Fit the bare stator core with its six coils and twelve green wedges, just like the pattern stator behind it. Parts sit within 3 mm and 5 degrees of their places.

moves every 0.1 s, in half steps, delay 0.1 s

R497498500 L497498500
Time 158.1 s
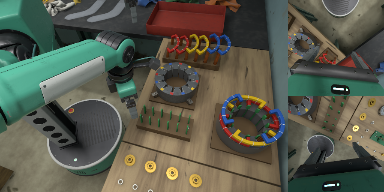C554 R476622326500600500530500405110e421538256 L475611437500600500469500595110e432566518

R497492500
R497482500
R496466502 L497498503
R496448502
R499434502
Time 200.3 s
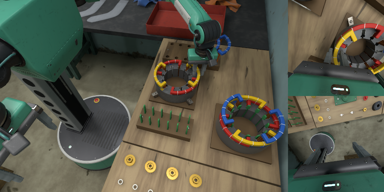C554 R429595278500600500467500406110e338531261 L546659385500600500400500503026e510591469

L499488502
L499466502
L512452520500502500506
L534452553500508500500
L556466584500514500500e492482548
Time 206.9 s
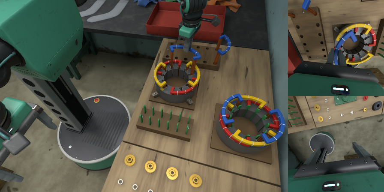C554 R429595278500600500467500406110e338531261 L536642406500600500446500416013e504580492

L499546502
L499542502497498500500
L497534500
L497524500
L497514500
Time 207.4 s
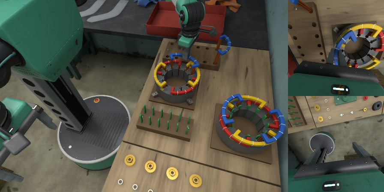C554 R429595278500600500467500406110e338531261 L535653406500600500446500416013e504585492

hold
hold
hold
L499502502500502500513
hold
hold
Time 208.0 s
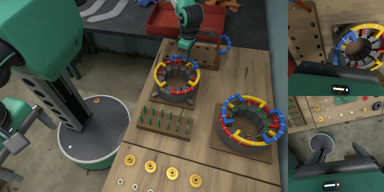C554 R429595278500600500467500406110e338531261 L535655406500600499446500416026e504586492

hold
L499488502
L499470502
L518462509500508500500
L552468521500522500500
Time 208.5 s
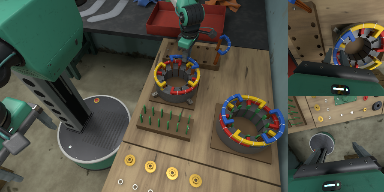C554 R429595278500600500467500406110e338531261 L536651406500600499445500416026e504584492

L582480533500542500506e502492494
L596490537500566500500e505494484
L599496539498582499500e507502482
L598498538498586499500e508510478
L598496538500586497500e511506468
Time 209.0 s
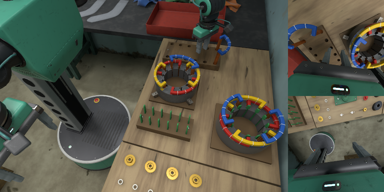C554 R430595277500600500467500406110e338530261 L559648414499600499410499456032e505584489

L598502538500588497500e514512457
L596500537500580497500e515512450
L590500534500566497500e515510443
L571502529500546497500e514510444
L551502520500524497500e511508455
